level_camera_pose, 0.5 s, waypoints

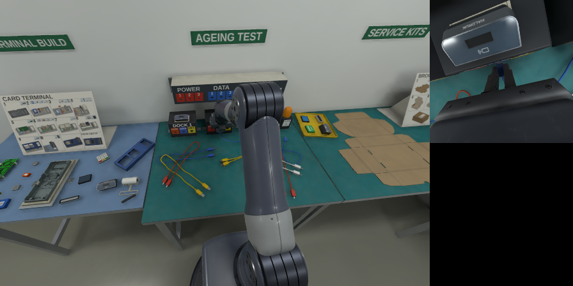R 28 606 664, -4 92 39, 99 0 11, 13. Base. Head -6 47. Camera 654, 0 73 68, 100 0 0
R507652416496592539599500511013 B500500500 E500500

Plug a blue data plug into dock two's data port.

R507652417495591540599500511000 B501500500
